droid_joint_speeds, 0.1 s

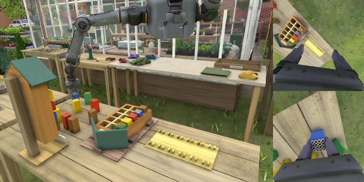R joints 45 89 -148 68 14 21 53, -15 -744 85, 0 0 -100, -68 74 0, 43. L joints 143 4 -110 117 -50 40 -152, 318 -40 527, 0 0 -100, 0 100 0, 94. Torso joints 735. Base. Camera 1383 -300 657, -93 3 -38, 5 100 -5

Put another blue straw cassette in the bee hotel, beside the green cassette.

[0.28, 0.66, 0.64, 0.43, -1.00, 0.06, -0.88, 0.65, 0.00, 0.00, 0.00, 0.00, 0.00, 0.00, 0.00, 0.00, 0.001, 0.000, 0.000, 0.00]
